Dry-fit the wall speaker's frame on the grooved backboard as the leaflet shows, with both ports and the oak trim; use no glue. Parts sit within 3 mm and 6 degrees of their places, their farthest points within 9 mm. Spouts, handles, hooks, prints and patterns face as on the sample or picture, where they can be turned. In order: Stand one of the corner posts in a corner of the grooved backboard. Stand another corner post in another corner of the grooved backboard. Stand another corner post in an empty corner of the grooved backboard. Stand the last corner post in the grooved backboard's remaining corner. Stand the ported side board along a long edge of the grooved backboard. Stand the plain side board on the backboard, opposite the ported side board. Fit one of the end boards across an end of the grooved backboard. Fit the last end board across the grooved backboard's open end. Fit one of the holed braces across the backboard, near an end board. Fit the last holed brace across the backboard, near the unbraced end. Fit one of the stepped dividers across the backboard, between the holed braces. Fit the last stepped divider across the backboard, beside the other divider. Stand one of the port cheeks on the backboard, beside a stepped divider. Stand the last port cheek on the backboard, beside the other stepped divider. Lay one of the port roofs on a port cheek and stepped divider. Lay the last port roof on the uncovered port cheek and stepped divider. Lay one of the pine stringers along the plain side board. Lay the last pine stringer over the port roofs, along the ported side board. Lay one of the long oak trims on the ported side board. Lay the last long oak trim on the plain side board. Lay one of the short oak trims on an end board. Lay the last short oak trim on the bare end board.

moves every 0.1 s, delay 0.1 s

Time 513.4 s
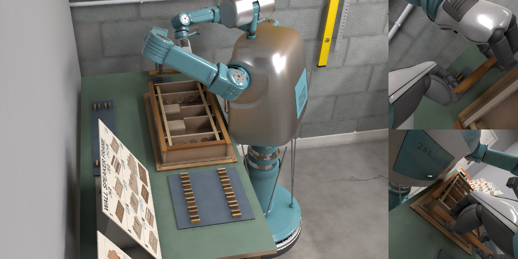C538 R495772712498598483516483403014t516532624i522561625m504561625e540740791 L466771708497598483516483403013t515468624i521440625m504440625e470698623

R509495472 L509494470496499500500
R505508486 L505507484497499500500
R502510496499500500500 L501509495
hold
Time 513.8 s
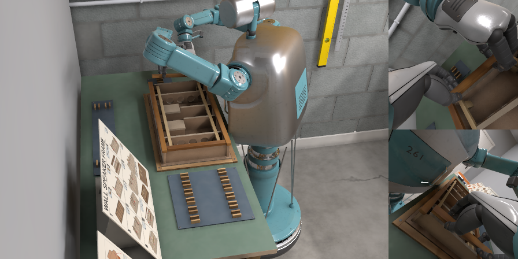C538 R498773704498598479517480404014t515532624i522561625m504561625e538742789 L469771699498598479517479404013t515468624i521440625m504440625e471697617

hold
L500500500
R500500500
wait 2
R500505500 L500506500
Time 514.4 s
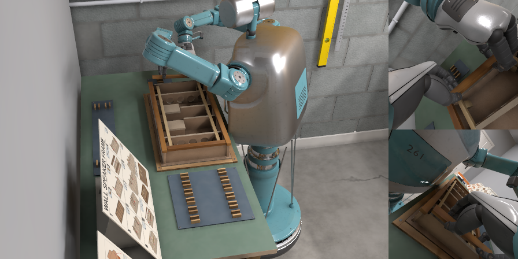C538 R498773704498598479517479404014t515532624i522561625m504561625e538742789 L469771699498598478517479404013t515468624i521440625m504440625e471697617

R500510501 L500511501500500499500e499501504
R501511501 L501511501e499501504
R502507501 L501507501
R503504500 L503504500
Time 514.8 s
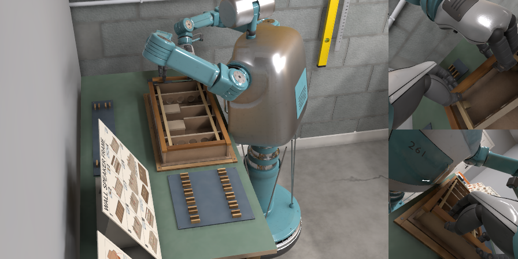C538 R498776704498598479517479404014t515532624i522561625m504561625e539743790 L469774699499598478517479404013t515468624i521440625m504440625e471697618

R503503500 L503503500
R502502498500500499500 L502502498
R501501496501500499500 L501501496501500500500
R500501495507500500500 L499502495508500501500
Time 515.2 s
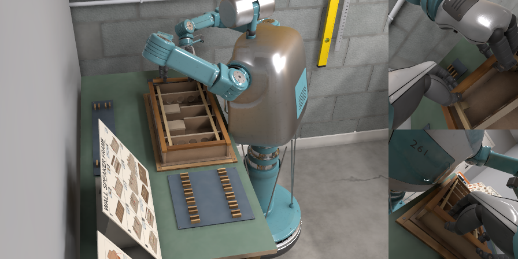C538 R499777704499598479517479404014t515532624i522560625m504561625e539744789 L470776699499598479517479404013t515468624i521440625m504440625e470697618

R498502495514500501500 L497503495514501501500
R498503496515501500500e484477488 L497505495515501500500
R498504497513501499500 L498507497512500499500
R498504499508500498500 L498509499507500498500
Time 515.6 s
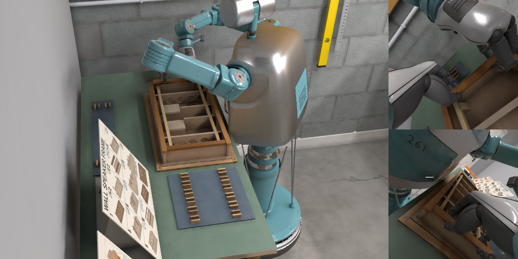C538 R499778703498600496516496401014t515532624i522560625m504561625e533736785 L469777698498600496516496401013t515468624i521440625m504440625e469702608

R499504500 L498508500503500498500
R500504501500500498500 L499506500500500498500
hold
hold
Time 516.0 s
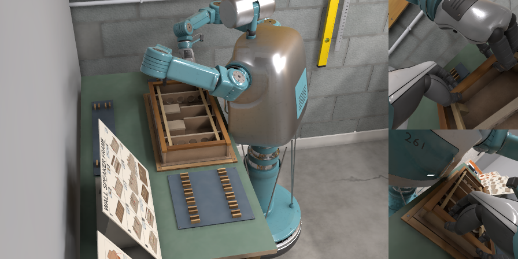C538 R498779703500600501516500401014t515532624i522561625m504561625e532736784 L469779698500600500516500401013t515468624i521440625m504440625e469704607

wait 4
R501503501 L500502500
hold
R501504501500500500500 L500504500
R500505501 L500504500
L500504500
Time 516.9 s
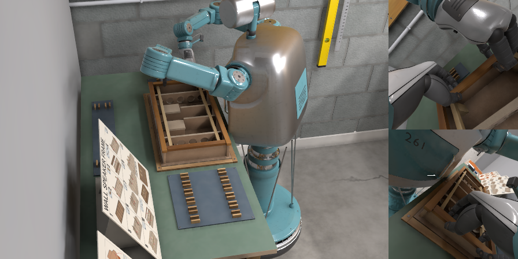C538 R499779703500600500516500401013t515532624i522561625m504561625e532736784 L469780698501600500516500401013t515468624i521440625m504440625e468704607

hold
Rt502520493i499487495
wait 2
R500502500 L500502500500500500500
R500500500t502516495i499490497m500495499 L500500500t502483495i500511496m500505499
Rt501506499i500497499m500498500 Lt501494499i500504499m500502500
Rt500499500i500501500m500501500 Lt500501500i500499500m500500499
Rt500499500i500501500 Lt500501500m500499499
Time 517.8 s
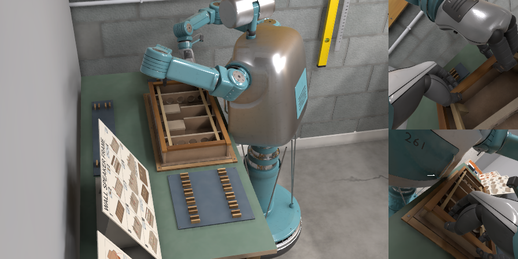C538 R499779703501600500516500401017t516530625i522562625m504562626e532736784 L469779698501600501516500401016t515470625i521439625m504439625e469704607

Rt500499500i500502500m500502500 Lt500501500i500498500m500498500
Rt500498500i500502500m500502500 Lt500502500i500498500m500497500
Rt500496500i500504500m500504500 Lt500504500i500496500m500496500
Ri500503500m500503500
Lt500501500i500497500
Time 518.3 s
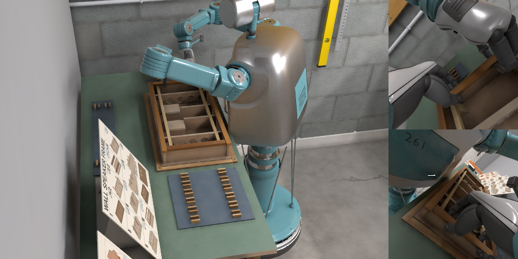C538 R499779703501600500516500401024t515527625i522566625m504566625e532736784 L469780698501600500516500401024t515474625i521435625m504435625e468704607

hold
hold
Rt500501500 Lm500499501
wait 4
R500490500 L500490500e503494498
R501478500 L501478500e506489495
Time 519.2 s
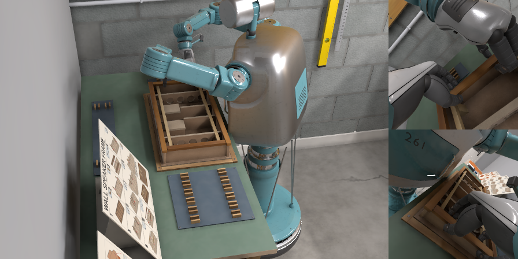C538 R499779703501600500516500401024t515527625i522566625m504567626e532735784 L469779698501600500516500401025t515474625i521433625m504433626e469703607

R504463498 L504463499e509486491
R507453497 L507453498e512483488
R513449494 L514449496e515480488
R519452492 L520451494e515482488
